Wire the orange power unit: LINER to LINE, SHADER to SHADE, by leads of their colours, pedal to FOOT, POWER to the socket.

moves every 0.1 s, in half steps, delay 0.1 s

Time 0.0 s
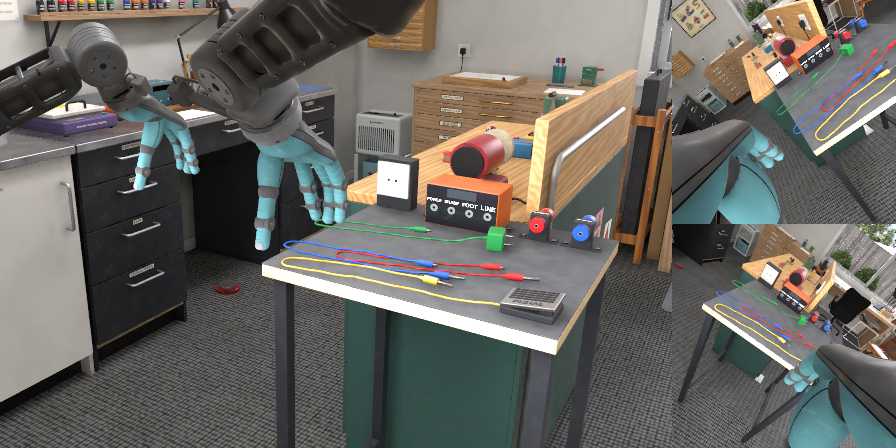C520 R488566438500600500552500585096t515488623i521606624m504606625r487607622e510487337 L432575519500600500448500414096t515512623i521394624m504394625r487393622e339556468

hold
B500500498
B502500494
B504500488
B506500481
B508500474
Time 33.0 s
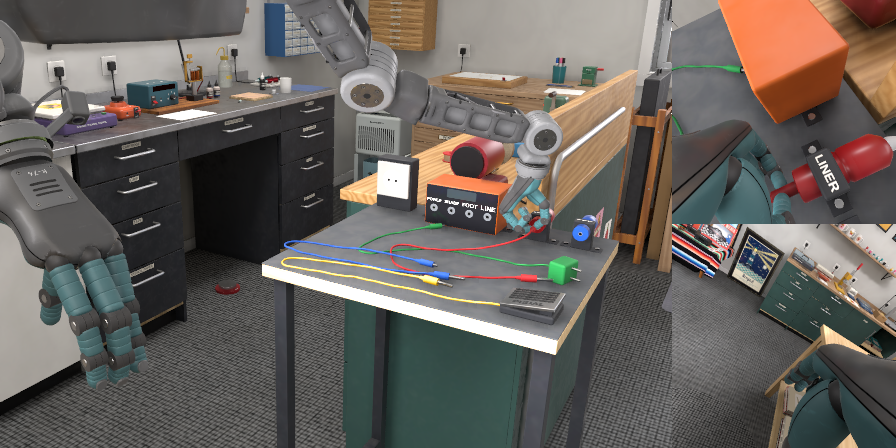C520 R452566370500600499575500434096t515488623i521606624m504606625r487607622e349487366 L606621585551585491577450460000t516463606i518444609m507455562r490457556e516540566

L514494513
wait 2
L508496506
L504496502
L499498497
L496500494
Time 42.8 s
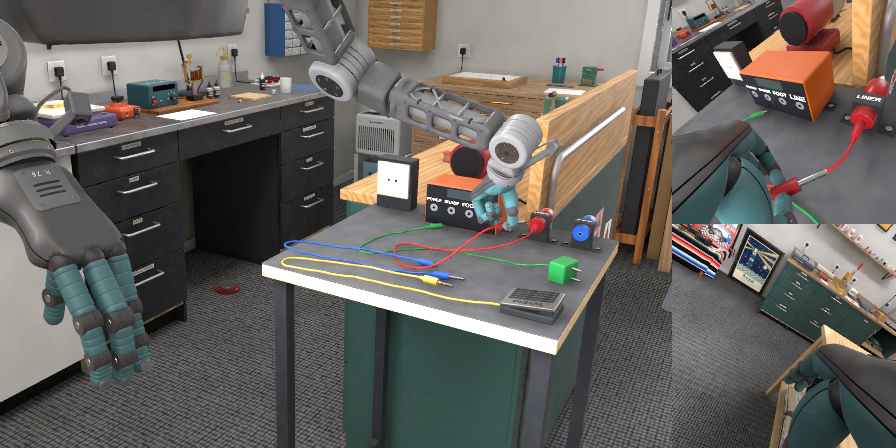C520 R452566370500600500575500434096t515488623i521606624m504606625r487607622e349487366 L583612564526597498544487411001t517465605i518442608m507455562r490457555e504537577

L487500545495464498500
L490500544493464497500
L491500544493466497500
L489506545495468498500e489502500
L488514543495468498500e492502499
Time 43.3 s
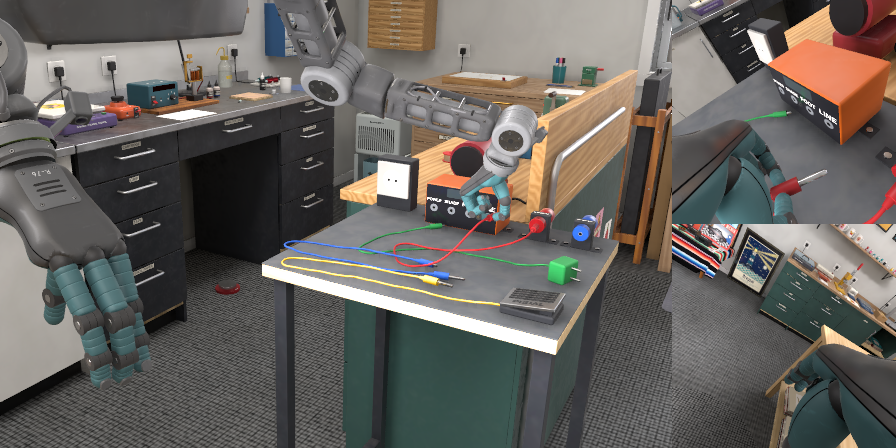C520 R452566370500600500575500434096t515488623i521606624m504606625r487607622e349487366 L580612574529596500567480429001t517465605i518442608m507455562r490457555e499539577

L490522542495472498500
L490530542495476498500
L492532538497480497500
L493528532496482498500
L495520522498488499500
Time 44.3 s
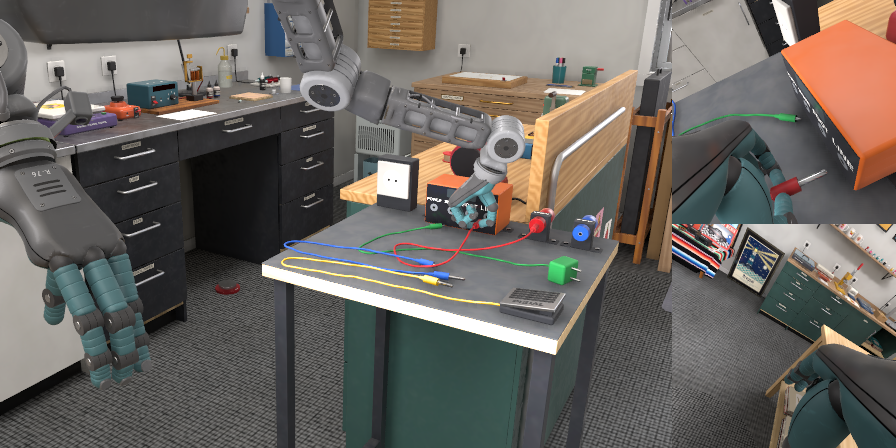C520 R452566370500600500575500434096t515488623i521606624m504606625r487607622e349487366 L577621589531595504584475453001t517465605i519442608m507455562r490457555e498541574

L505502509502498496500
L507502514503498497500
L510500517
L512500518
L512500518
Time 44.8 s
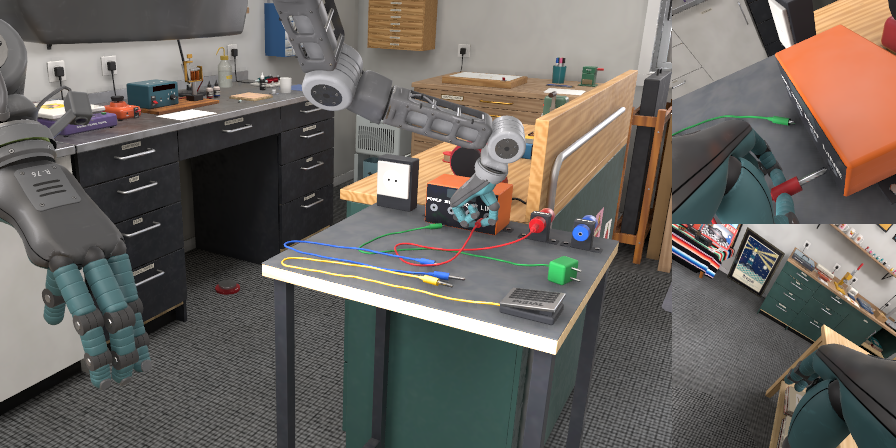C520 R452566370500600500575500434096t515488623i521606624m504606625r487607622e349487366 L578622592532594505584474453001t518465606i519443608m507455562r490457555e499541574

L507500514
L504498506
hold
hold
L504500506
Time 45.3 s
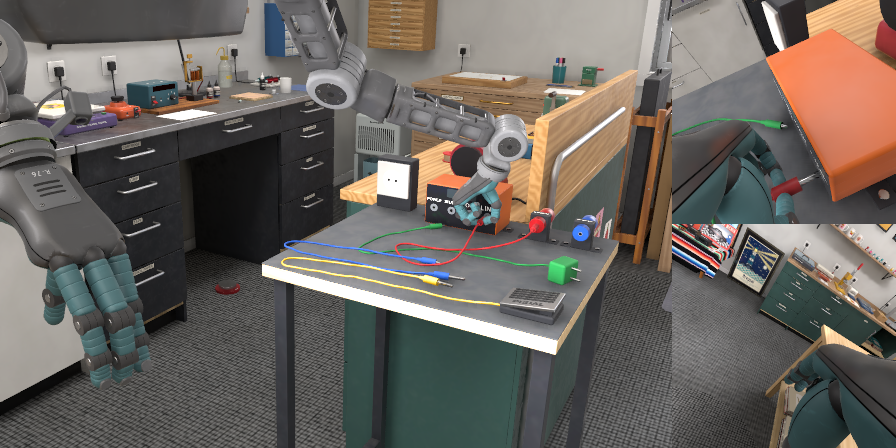C520 R452566370500600500575500434096t515488623i521606624m504606625r487607622e349487366 L580621594532594505584474453001t518465606i519443608m507455562r490457555e501540574

L508500512
L511498516
L514494517t502485492i503515490
L517492521t503482490i504518487
L517492521t504480488i505520485
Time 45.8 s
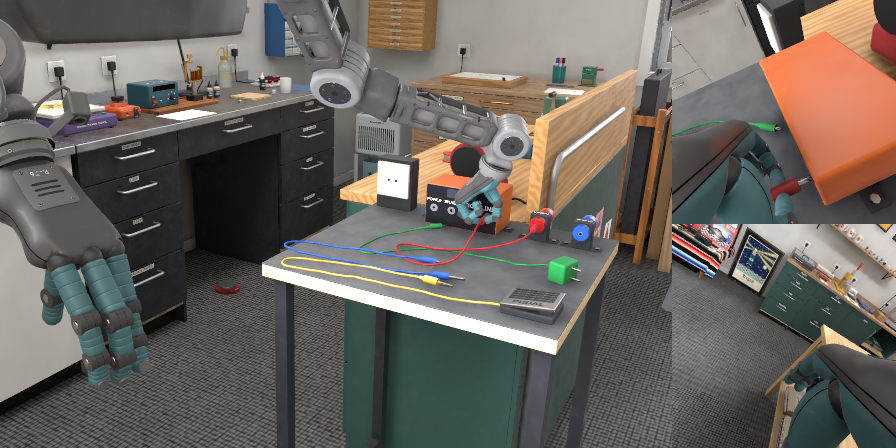C520 R452566370500600500575500434096t515488623i521606624m504606625r487607622e349487366 L581621596532595505585474453001t517465606i518443608m507455562r490457555e503540574

L519490521t505477486i506523483
L522488525t505475484i506524480
L523488528t505473480i507526478
L524488530
L520490524
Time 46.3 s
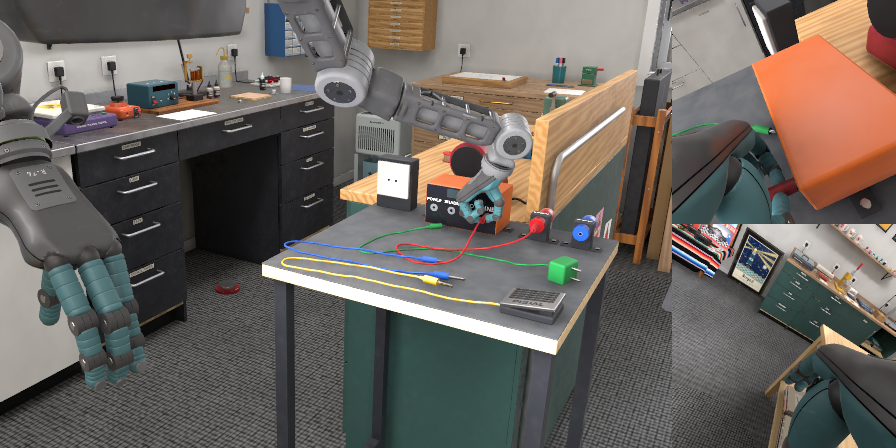C520 R451566370500600499575500434096t515488623i521606624m504606625r487607622e349487366 L582622598532595505585474454000t515463605i518442607m507455562r490457555e505539574

L513492519t507475482
L512492516
hold
hold
L509494510
L503496503
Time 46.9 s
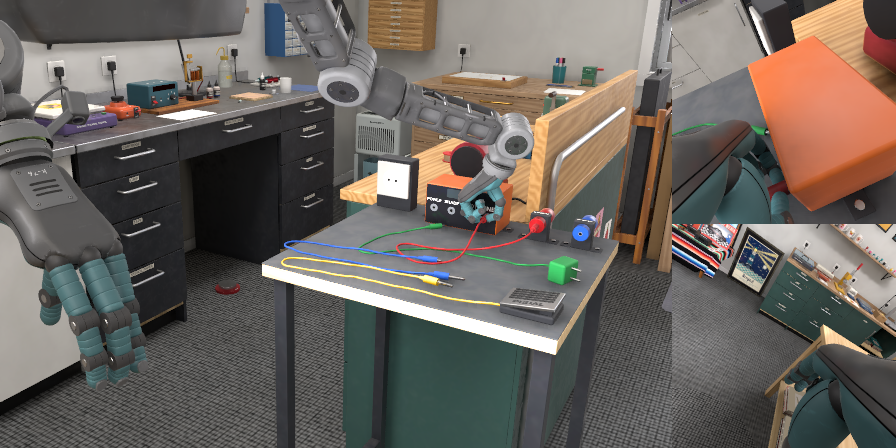C520 R452566370500600499575500434096t515488623i521606624m504606625r487607622e349487366 L583622599532595505585474454000t515462604i518441607m507455562r490457555e507539574

L500498500e493498506
L496500494e492498508
Le494498504
hold
Lt505475481
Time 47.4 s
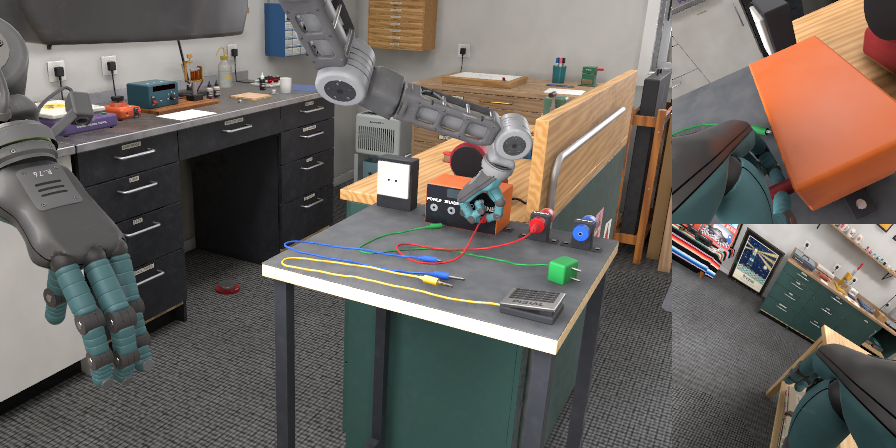C520 R452566370500600500575500434096t515488623i521606624m504606625r487607622e350487366 L583622599532594506584474453000t517463605i518442607m507455562r490457555e505539575

hold
Lt503480487i505522485
Lt501493496i502509496
Lt500501500i500499500
Lt500503501i499497500
Lt500504500i499496499
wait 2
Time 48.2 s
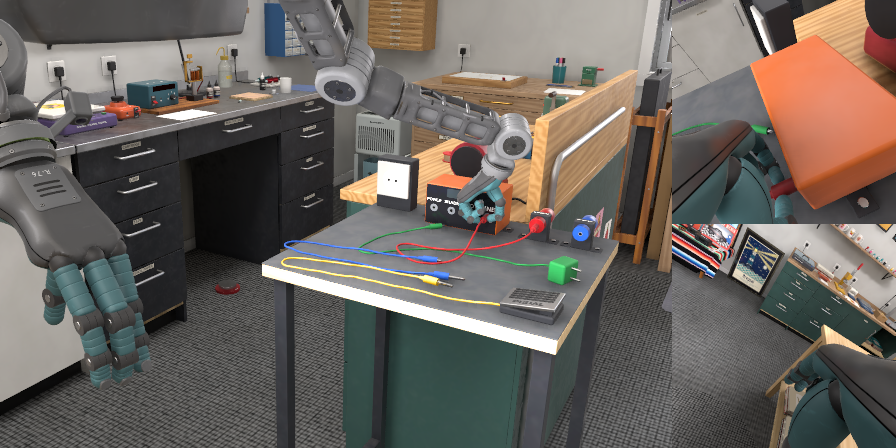C520 R452566370500600500575500434096t515488623i521606624m504606625r487607622e349487366 L583622599532594505584474453005t517467605i518438608m507455562r490457555e505539575

Lm500501505r500502505
Lt500501501m500501506r500503506
Lm500500507r500503507
Lm499500506r500501506
Lm499500505
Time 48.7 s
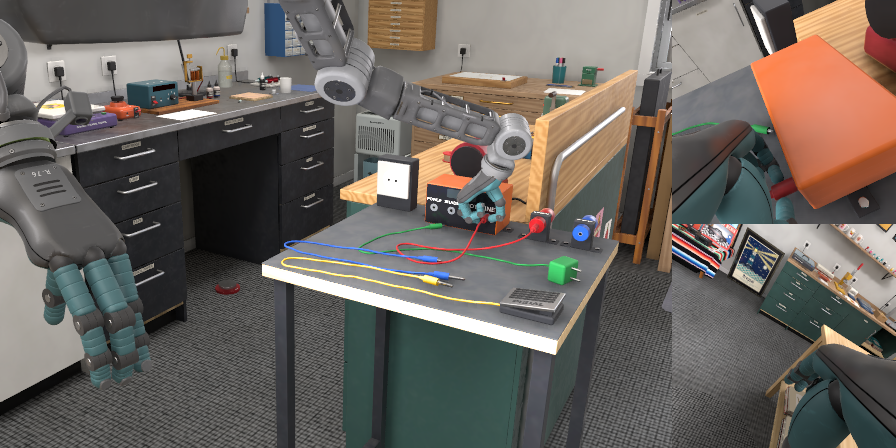C520 R452566370500600500575500434096t515488623i521606624m504606625r487607622e349487366 L583622598532594505584474453008t517469606i518437607m507456570r490460562e505539575

hold
L498498499m500500502
L495488498r500500501
L489474495
L483462488
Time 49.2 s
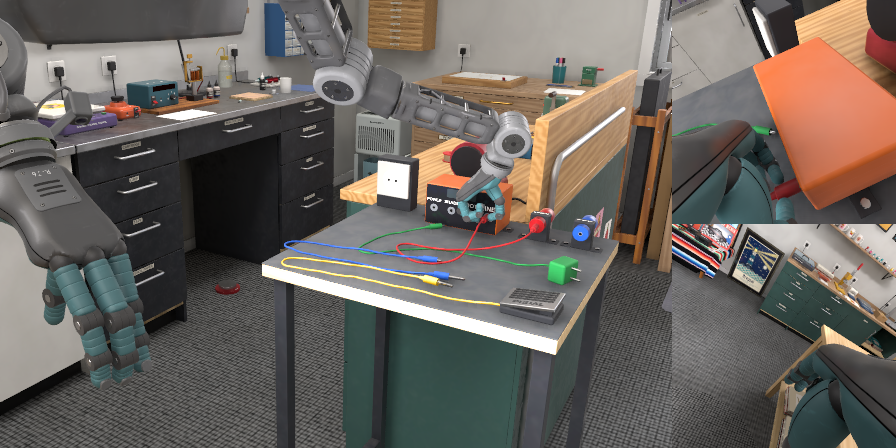C520 R452566370500600500575500434096t515488623i521606624m504606625r487607622e349487366 L582620598532594505584474453008t517469606i518436607m506457574r490460566e504539575

L479452478
L474446469
L473444466t500506501i499495500
L479454469
L486468477t500504500
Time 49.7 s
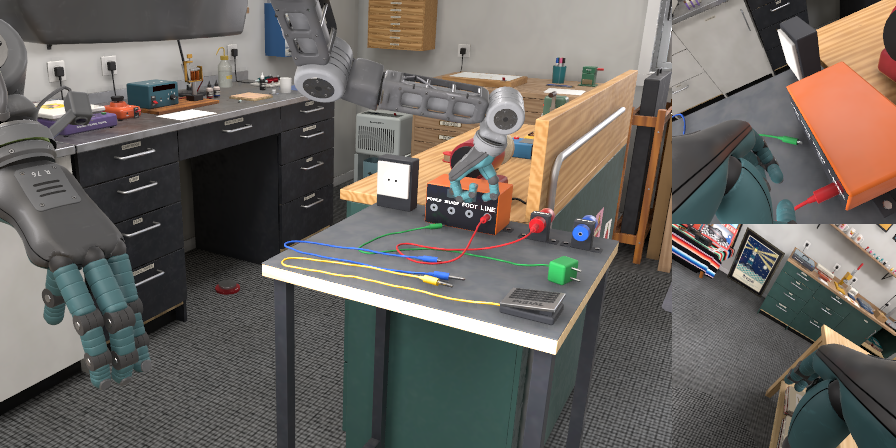C520 R452566370500600500575500434096t515488623i521606624m504606625r487607622e349487366 L577608592533594506584474453010t517471606i518435608m506457574r490460566e495538579

L492484488
L497494497
hold
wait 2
B500500501
B500500511
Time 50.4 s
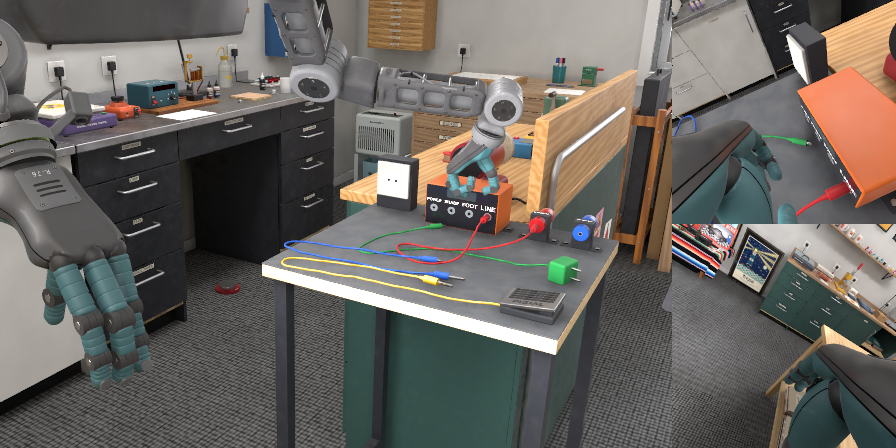C520 R452566370500600500575500434096t515488623i521606624m504606625r487607622e349487366 L575604589532594506584474453016t517475606i517431608m506456574r490460566e493538580

B500500526
B500500538
B500500536
B500500522
hold
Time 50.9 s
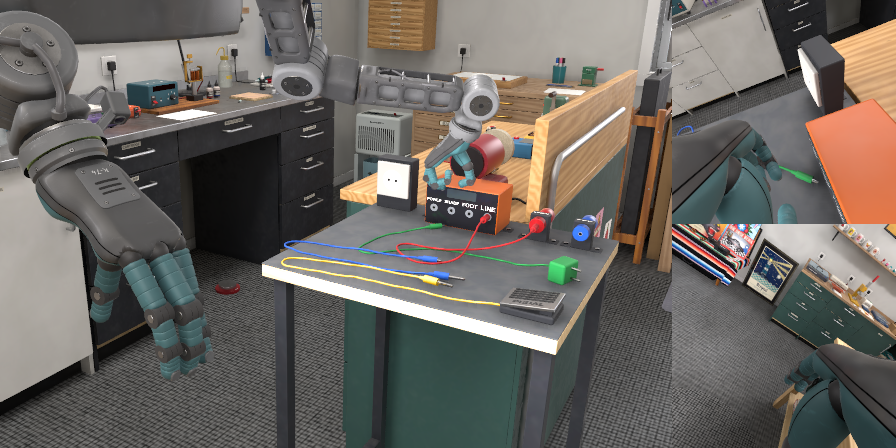C520 R463566373500600500581500442096t515488623i521606624m504606625r487607622e361487359 L563603603532594509589474462016t517475606i517431608m506456574r490460566e484538585

hold
hold
hold
hold
L494502493502508501500
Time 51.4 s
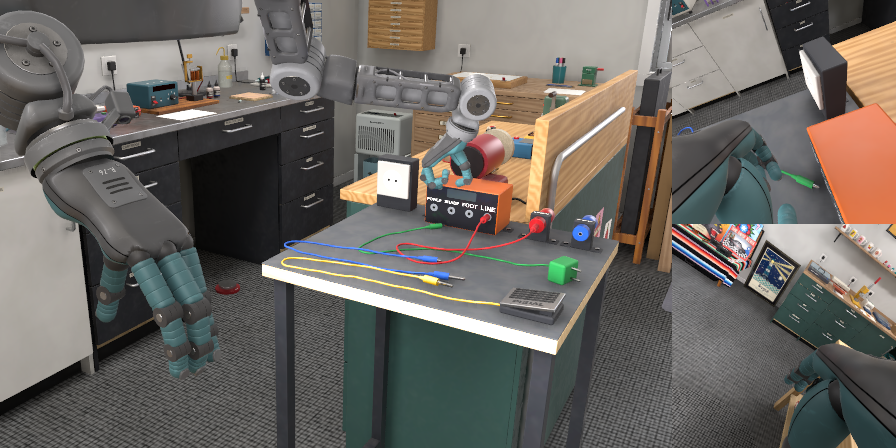C520 R464566373500600500581500442096t515488623i521606624m504606625r487607622e362487358 L563604603532594509589474462016t517475606i517431608m506456574r490460566e483538585

L489504484504516502500
L484508476504526502500
L482508472505532502500
L479508469505534504500
L477508468507536505500
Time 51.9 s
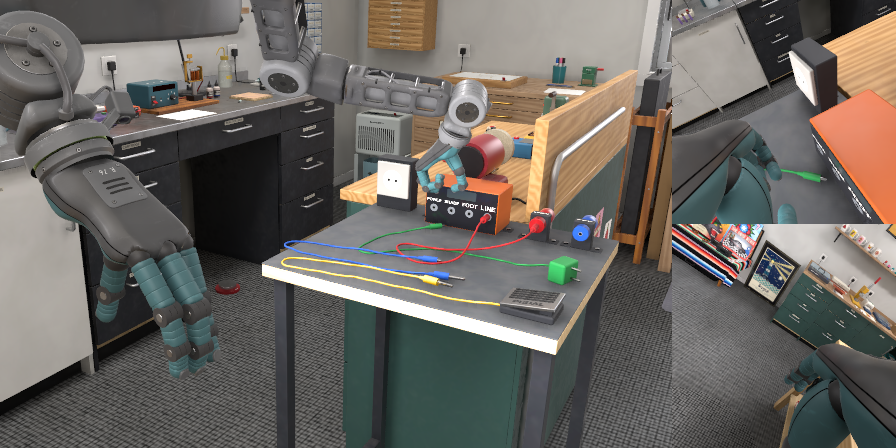C520 R464566373500600500581500442096t515488623i521606624m504606625r487607622e362487358 L560605598531595506580477444016t517475606i517431608m506456574r490460566e478537587

L477510468507536503500e477480518
L479510469505536502500
L479508469505536502500
L480508467505536502500e476494505
L480510467505536502500e473502497
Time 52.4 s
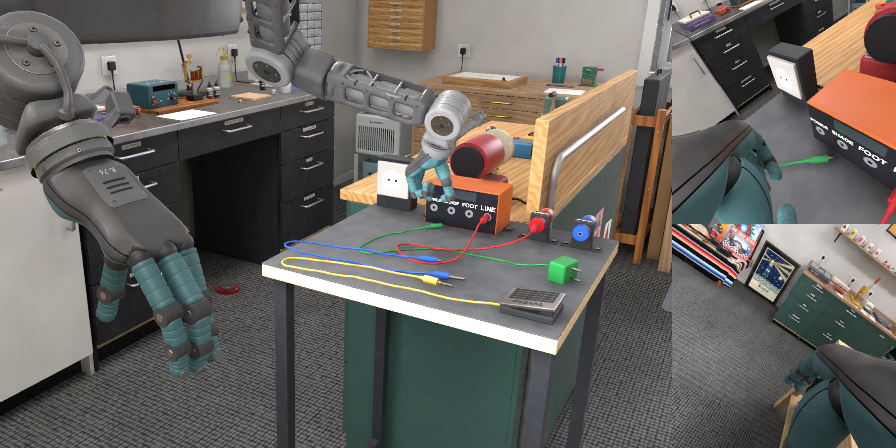C520 R464566373500600500581500442096t515488623i521606624m504606625r487607622e362487358 L554607589530595502557484420016t517475606i517431608m506456574r490460566e472533591

L480510467507534505500e477498498
L480510467507534505500e477496498
L479510469505536502500e474500495
L480512467505536502500e475494502
L479512469507536503500
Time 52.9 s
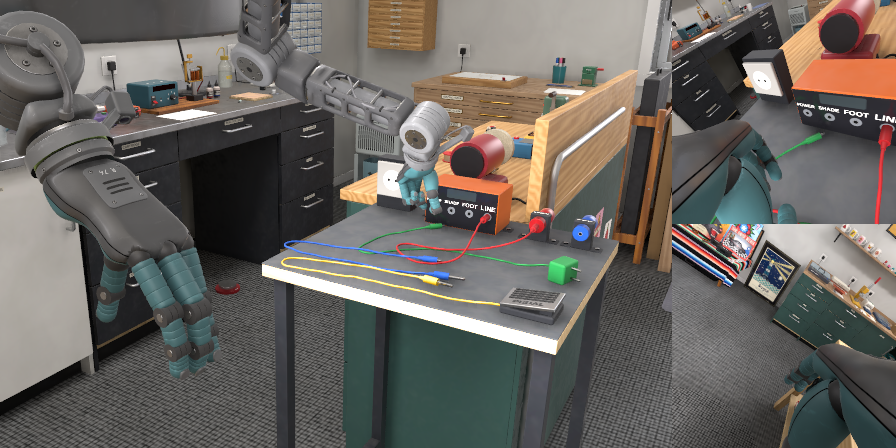C520 R464566373500600500581500442096t515488623i521606624m504606625r487607622e362487358 L549610580526597498529490405016t517475606i517431608m506456574r490460566e465532590

L481510470507536503500
L479512469505536502500
L480512467505536502500
L480512467505536502500e506480516
L481512468505534502500e510480517
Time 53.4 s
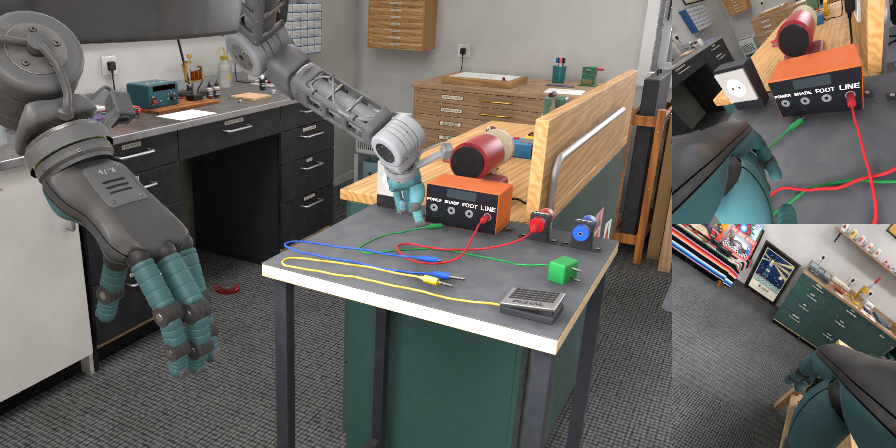C520 R464566373500600500581500442096t515488623i521606624m504606625r487607622e362487358 L543613571522597496496497400016t517475606i517431608m506456574r490460566e463528593

L480512471505532504500
L484508476505526504500
L489506484504518502500
L495504491
L499502497500502500500
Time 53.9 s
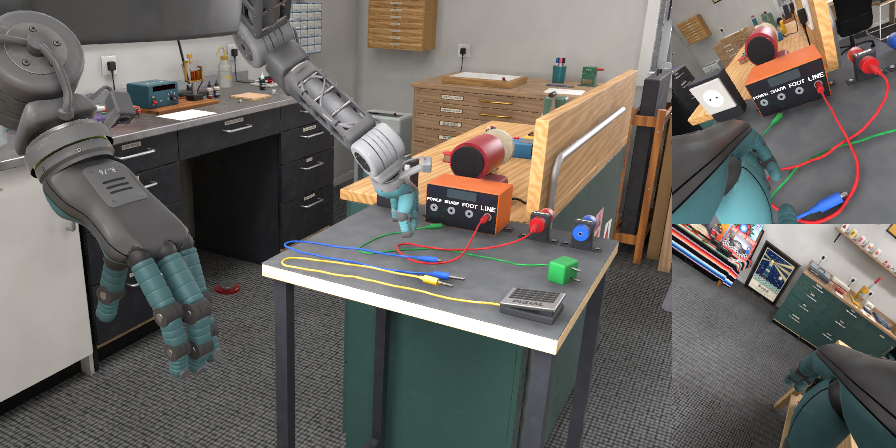C520 R464566373500600500581500442096t515488623i521606624m504606625r487607622e362487358 L539616565519598496473501404016t517475606i517431608m506456574r490460566e465524596

L500500500
hold
L502502501t500496500i500504500
L512512497500502500500t500492498i501507498m500500499r500500499
L523526493t500497500i500503500m501500500r500499500
L533538490500504500500t501492497i501508497m500500499r500500499e531526485
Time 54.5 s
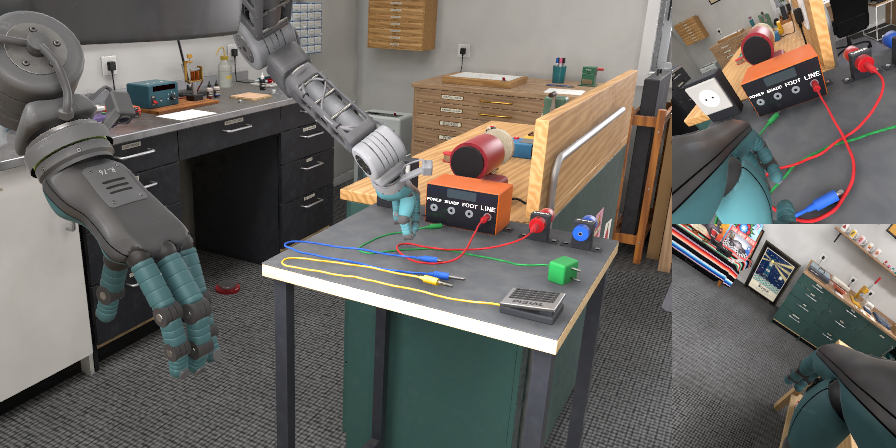C520 R464566373500600500581500442096t515488623i521606624m504606625r487607622e362487358 L541618565519598495472501404008t517469605i518436607m506457574r490460566e466525596

L536544492t501502501i500499501m500500501r500500501e535530480
L528542495500502500500t501496498i501506497m500500499r500500499
L513536495t499504502i499496502m500500501r500500501
L503530499t499503501
L500524500i499496502
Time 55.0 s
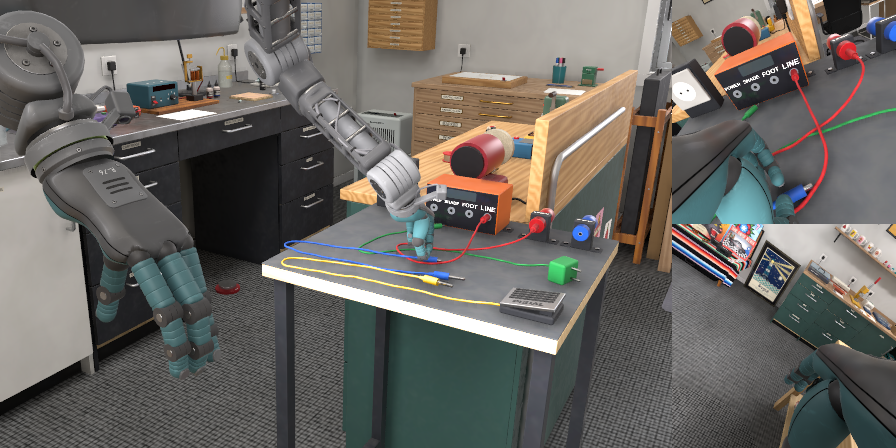C520 R464566373500600500581500442096t515488623i521606624m504606625r487607622e362487358 L547627563518598495470501405004t518467605i518440606m507457573r490460566e472532591

L500514500
hold
Lt501502502
Lt501497502i501505500
hold
Lt500499502i500505500
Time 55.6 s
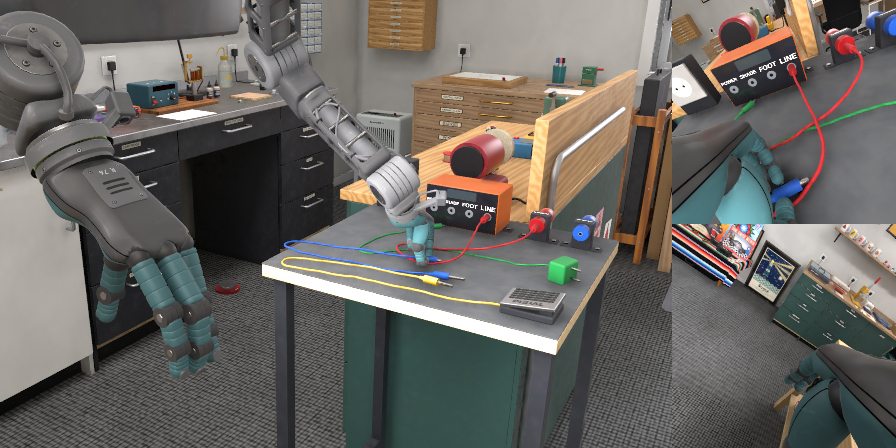C520 R464566373500600500581500442096t515488623i521606624m504606625r487607622e362487358 L547630563519598495470500405006t517469605i518438608m506457574r490460567e472534590

Lt500503501i500505500
Li500505500
Li501505500
Li501505500
Li500501500
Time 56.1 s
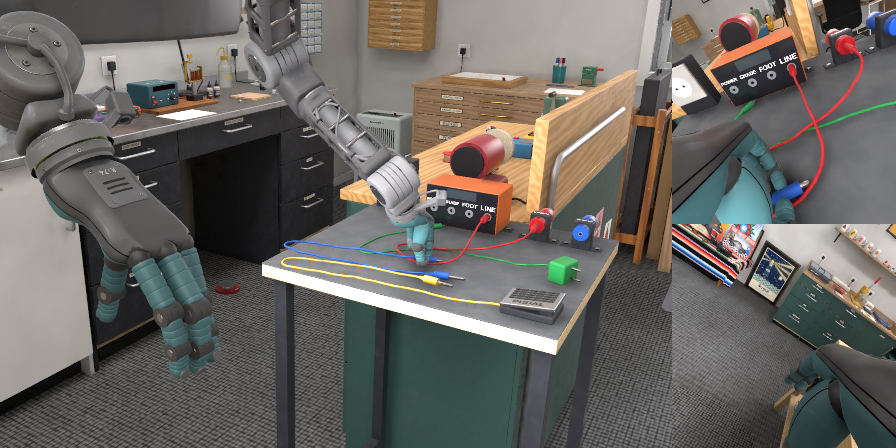C520 R464566373500600500581500442096t515488623i521606624m504606625r487607622e362487358 L547630563519598495470501405004t517470604i519445608m506457574r490460567e472534590

Lt502489497i502511493m500500498r500500498
Lt503478490i505520484m500500497r500500497
L499502502t504470483i506525476m500500497r500500497
L501494503t504471482i507526476m500500497r500500497
L500486504t504472481i507527476m500500497r500500497
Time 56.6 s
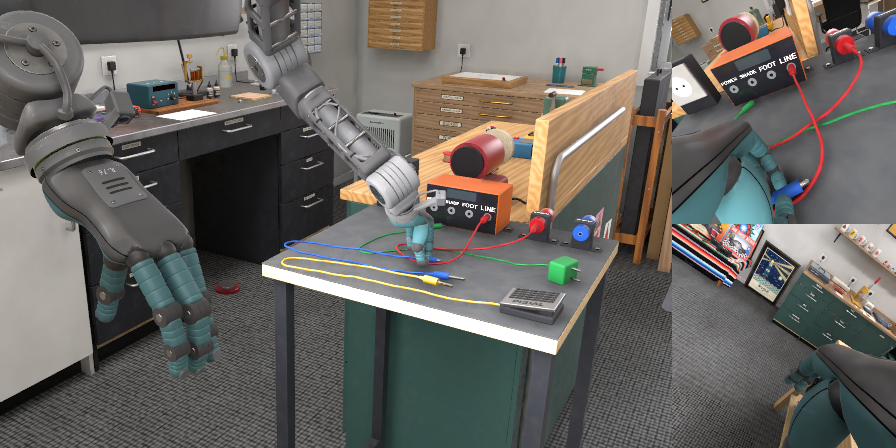C520 R464566373500600500581500442096t515488623i521606624m504606625r487607622e362487358 L547630562519598495470500405000t518466605i519446607m507457571r490460563e472534590

L500478504t504472480i507528475m500500497r500500497
L500474500t504475482i507526478m500500497r500500497e503484512
L501470498t503479486i505524482m500500497r500499497
L500470500t503483489i505520485m500500497r500499497
L499480502t502487492i504517489m500500497r500499497
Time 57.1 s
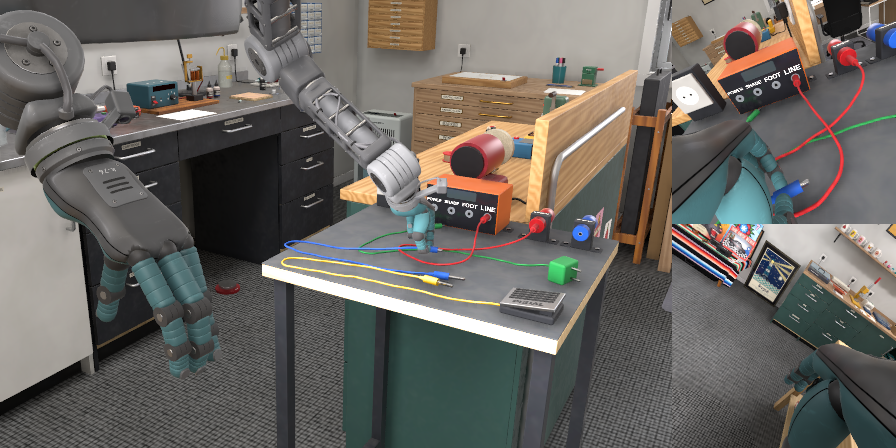C520 R464566373500600500581500442096t515488623i521606624m504606625r487607622e362487358 L547623563519598495470501405000t517465606i519446609m507456566r490459558e472531592

Lm500500497
hold
L500500500m500499499r500498499
L503498499
L513494499496494498500
L526488500493486497500
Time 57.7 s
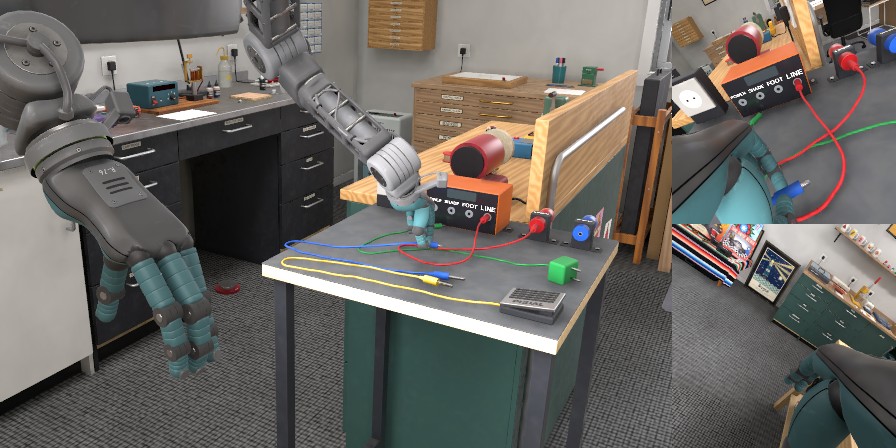C520 R464566373500600500581500442096t515488623i521606624m504606625r487607622e362487358 L547622563518598495470501405000t518466606i519446609m507456563r490457555e471530593

L541480501488478497500
L553474499485472495500e517518486
L559472500483468495500e521522483
L558474502483468495500e522524479
L559480500483468495500e524528476
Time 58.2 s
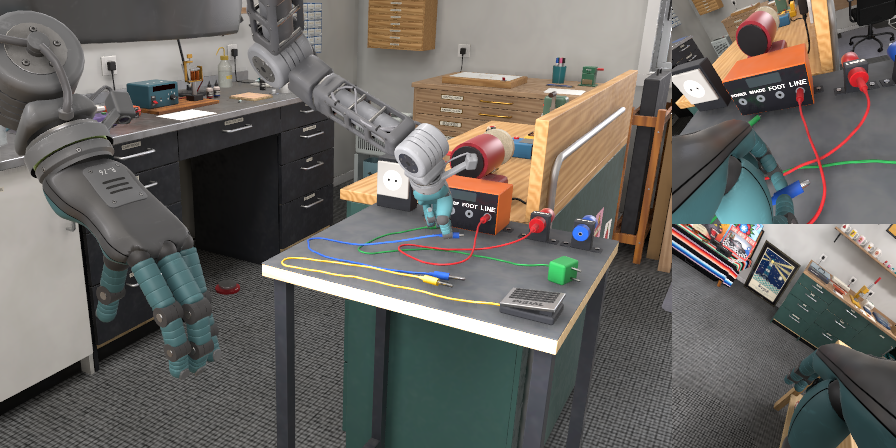C520 R464566373500600500581500442096t515488623i521606624m504606625r487607622e362487358 L559616563524596488490491401000t518466606i519446609m507456563r490457555e474534590

L559488500483468495500t502485490i504518487m500499500e525528472
L557494499484468493500e527528468
L555498500484468493500t502483489i505519486
L553500499483468495500t502482488i505520484
L555500500483470495500
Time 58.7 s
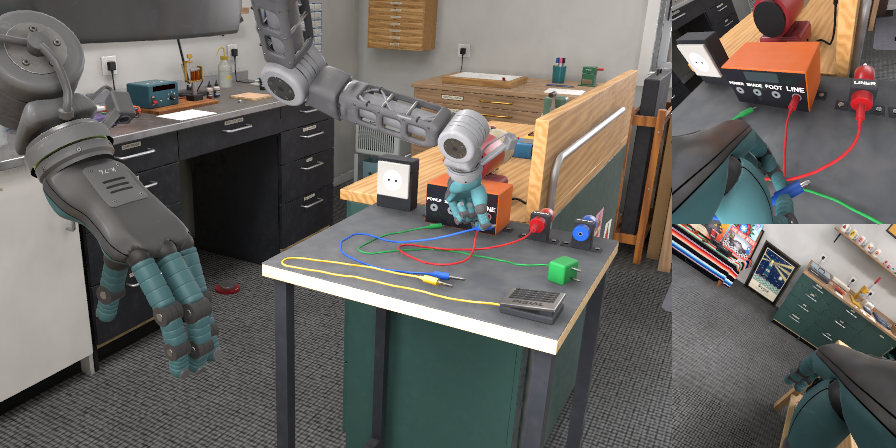C520 R464566373500600500581500442096t515488623i521606624m504606625r487607622e362487358 L574613563534592482518474405000t518466606i519446609m507455563r490457555e481541582

L555498500484470493500i505520485
L555500500484468493500t502480487i505521483
L555500500483468495500
L555500498483468495500e544512469
L555500500483468495500
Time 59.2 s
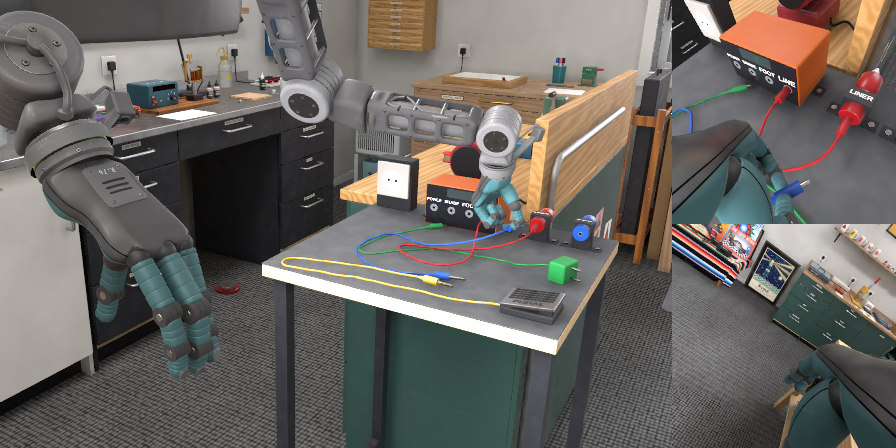C520 R464566373500600500581500442096t515488623i521606624m504606625r487607622e362487358 L589613563545587478542458419000t518465606i519446609m507455563r490457555e491547572

L555500500483468495500
L555502498484470493500
L554506497484470493500t503478484i506524480
L551514498485474494500t503476483i506525479
L550520500488476497500
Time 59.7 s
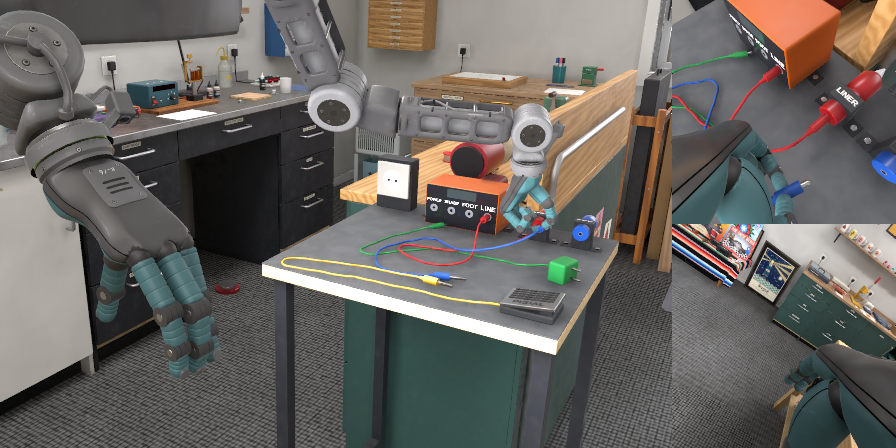C520 R464566373500600500581500442096t515488623i521606624m504606625r487607622e362487358 L604614562556580479559444442000t518465606i519446609m507455563r490457555e503549563

L550524500488480497500t503475482i506526477
L548524499491482496500t504473479i507528474
L541524501493484497500t504472478i507529473
L533520499493486497500
L520510500496490498500
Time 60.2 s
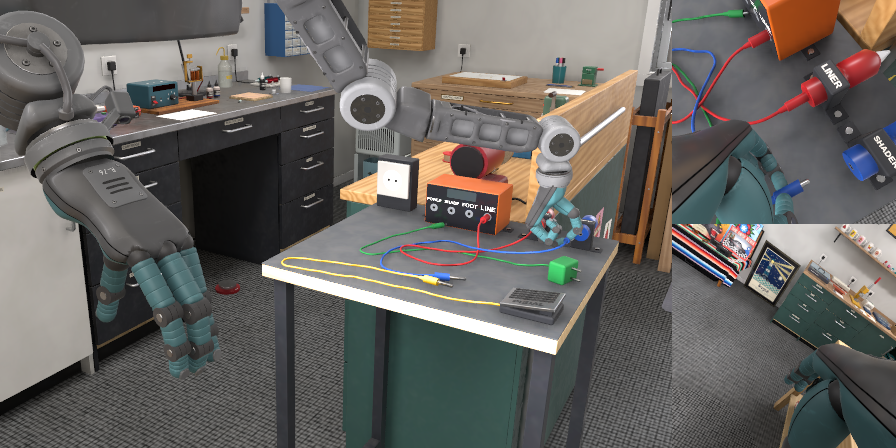C520 R464566373500600500581500442096t515488623i521606624m504606625r487607622e362487358 L615619562561577482566438458000t518465606i519446609m507455563r490457555e517546554

hold
L500500500500500500500
hold
hold
L504502511506506496500
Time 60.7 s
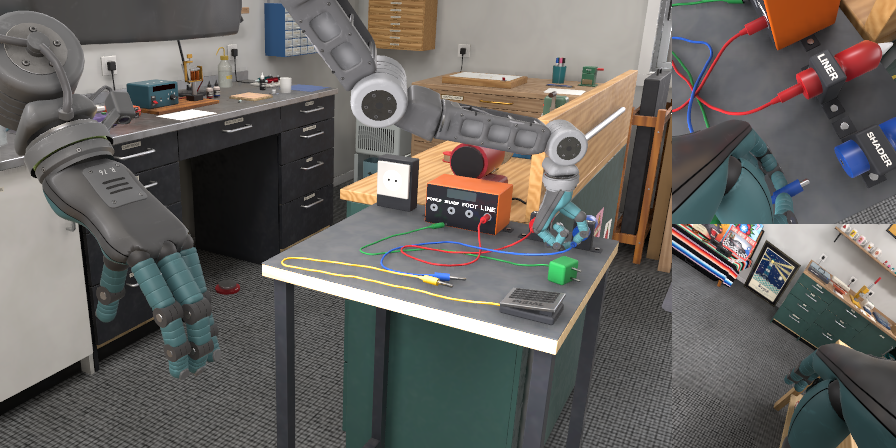C520 R464566373500600500581500442096t515488623i521606624m504606625r487607622e362487358 L619621562563576483568436464000t518464606i519445609m507455563r490457555e520545552

L506502520512510492500
L512502527
L516500529503502497500
L518496528
L514498523
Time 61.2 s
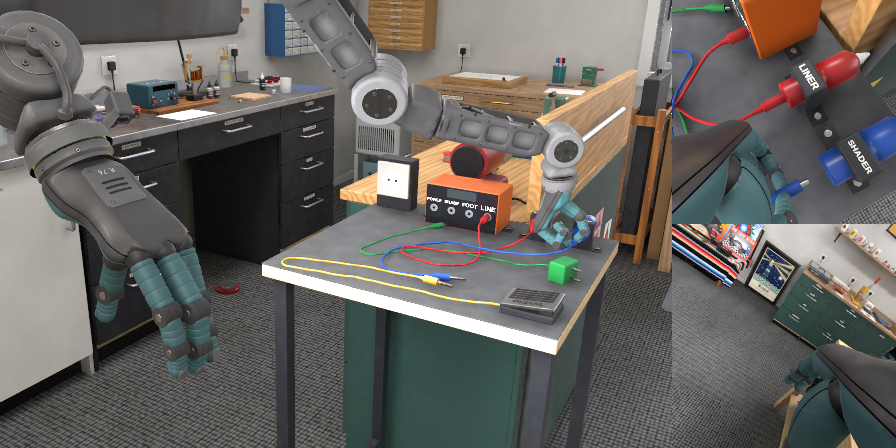C520 R464566373500600500581500442096t515488623i521606624m504606625r487607622e362487358 L621622567565575484564436457000t518464606i519445609m507455563r490457555e521544554

L512498518
L513496515
L509496510
hold
hold
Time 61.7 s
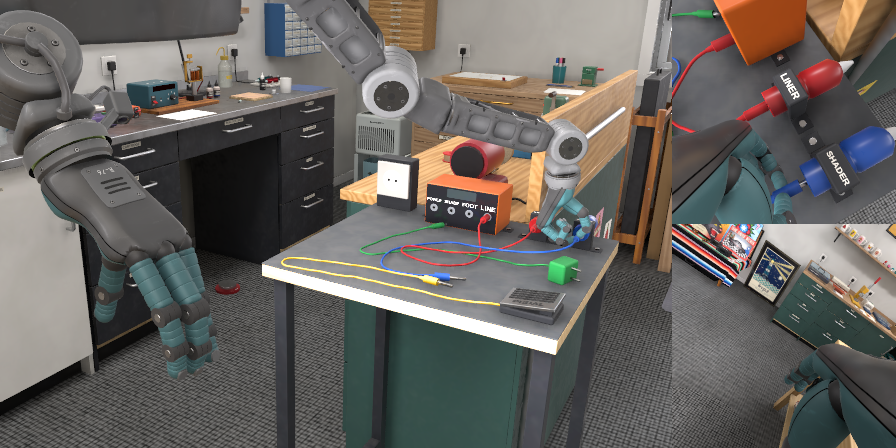C520 R463566373500600500581500442096t515488623i521606624m504606625r487607622e362487358 L624621571565575484564436457000t517464606i519445609m507455563r490457555e525541554

Li508530472
hold
L510492511
L513488515
L516486518
L517486521
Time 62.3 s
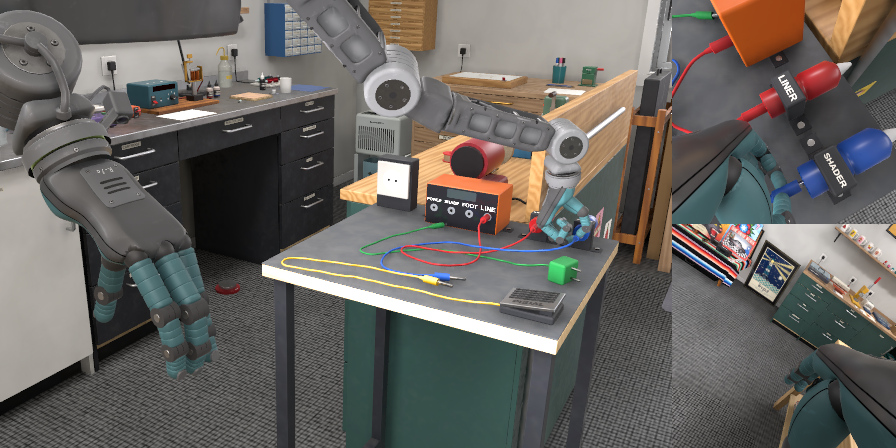C520 R463566373500600499581500442096t515488623i521606624m504606625r487607622e362487358 L624621572564575484564436458000t516463606i518444609m507455563r490457555e525540554

L519488521
L520490520
L518492514t506475480
L517492512
hold
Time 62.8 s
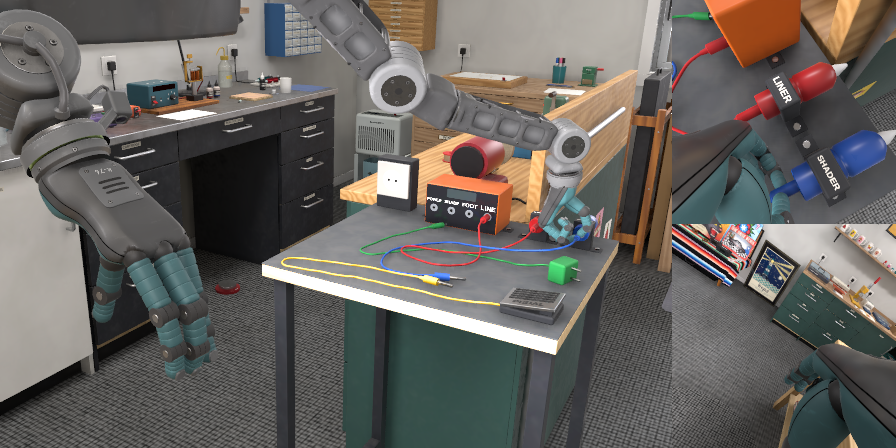C520 R463566372500600499581500442096t515488623i521606624m504606625r487607622e362487358 L625621573564575484564436458000t515463605i518444608m507455563r490457555e528538553

hold
L516490514
hold
L514490513i508530474
L509492508
L505496502
L501498498
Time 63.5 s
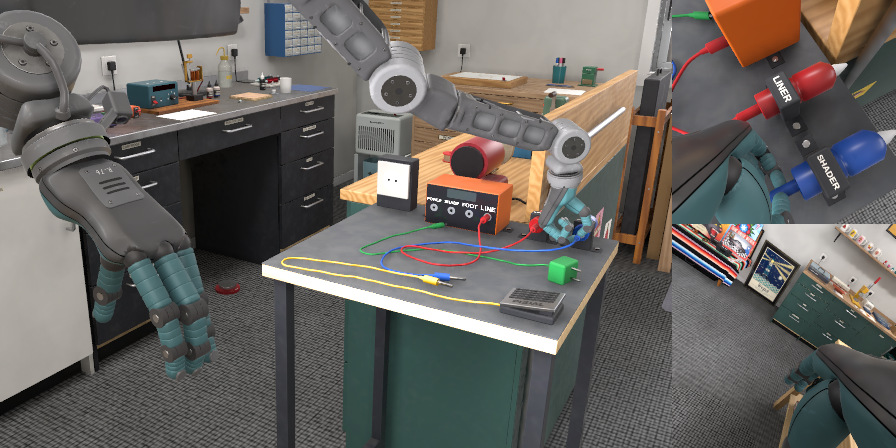C520 R463566373500600499581500442096t515488623i521606624m504606625r487607622e362487358 L625621573565575485564436458000t516463605i519444608m507455563r490457555e527538553

L498500495
L498500495
hold
hold
Lt503479485i506525482
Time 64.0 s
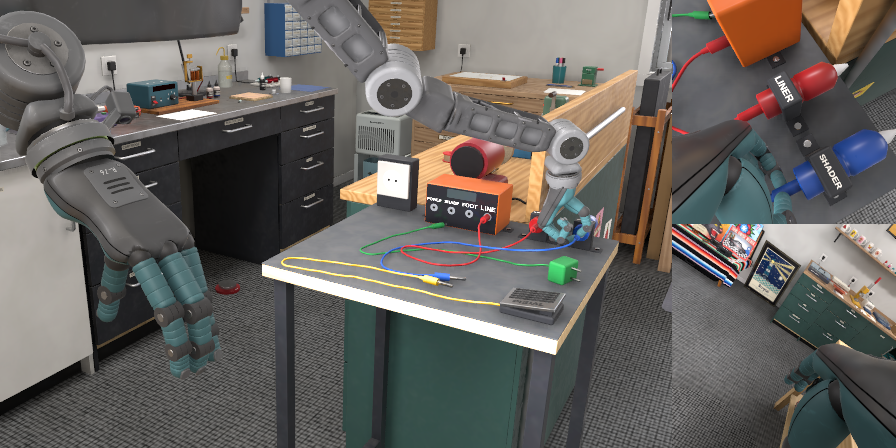C520 R464566373500600500581500442096t515488623i521606624m504606625r487607622e362487358 L625621573565574485564436457000t517463605i519444608m507455563r490457555e526540553

L498502495t501492496i502510495
Lt500501500i500499500
Lt500503500i500497500
Lt500505499i499495499
L499502497t500507500i499493499m500501505r500502504
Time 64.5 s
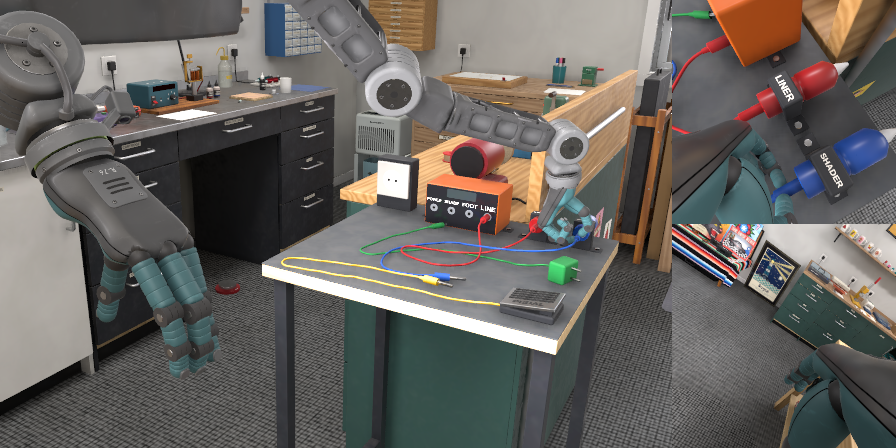C520 R464566373500600500581500442096t515488623i521606624m504606625r487607622e362487358 L625621572565574485563436457002t517465606i518442609m507455563r490457555e526540553

Lt500504501i499494499m500502507r500503506
Lt500500501i500498500m500502507r500503507
Lm500500506r500501506
Lr500500504
Lm500500503r500500503
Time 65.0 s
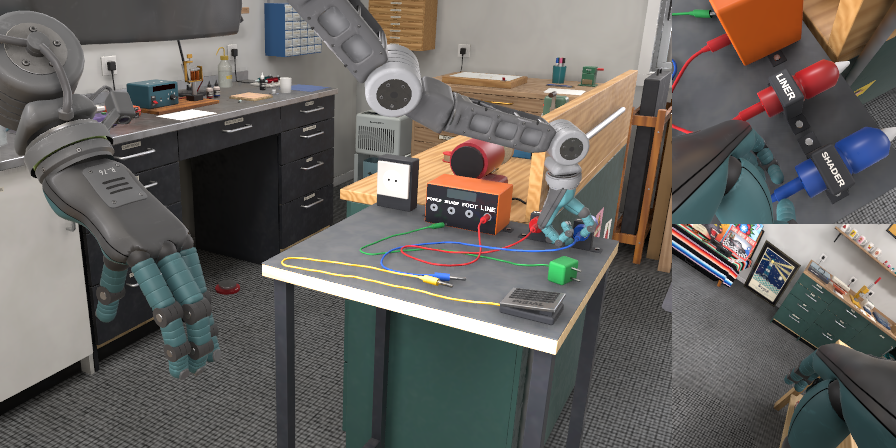C520 R464566373500600500581500442096t515488623i521606624m504606625r487607622e362487358 L625622572565574485563436457009t517470606i518436608m507457572r490460564e526540553

hold
hold
L489488500
L477476498e462518527
L465462489
L459452478502504501500
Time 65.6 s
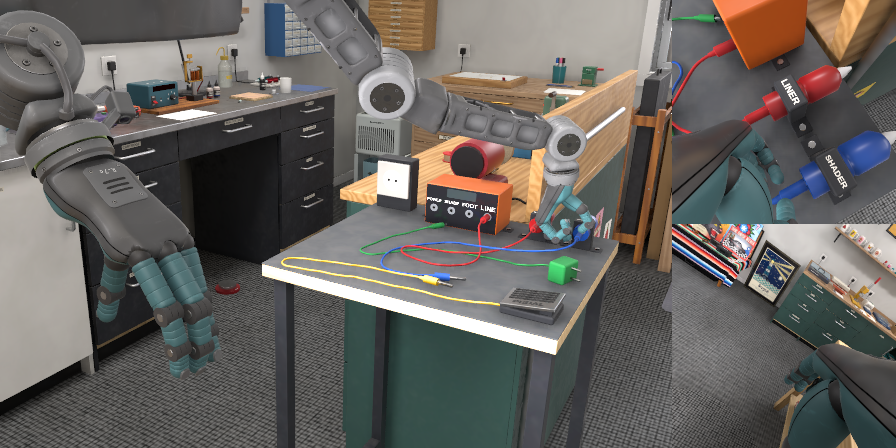C520 R464566373500600500581500442096t515488623i521606624m504606625r487607622e362487358 L622619572565574485564436457008t517469606i518436608m507457574r490460566e522542556

L447460470507514503500
L434476471513524506500t500505500i499495500
L431490474516528509500
L432496477518530510500
L434496477518530508500e447502536
